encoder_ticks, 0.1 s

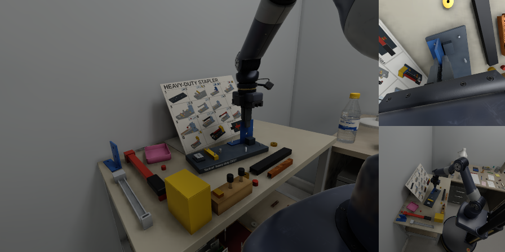R joints 16 50 76 0 53 70, 553 -142 100, 0 0 -100, -100 -7 0, 5. Torso joints 537. Camera 24 268 318, 90 -31 -31, -35 -93 -8
2231,2619,2917,2047,2655,2842,5,537

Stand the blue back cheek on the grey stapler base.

2231,2619,2918,2047,2654,2842,20,537
